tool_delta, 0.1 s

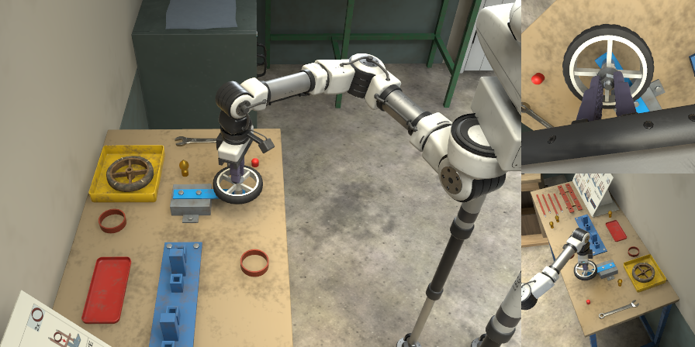R -57 905 936, 0 100 1, -34 1 -94, 16. Base. Camera 1013, 0 69 72, 100 0 0

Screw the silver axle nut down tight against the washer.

R500501500500500558484 B500500500
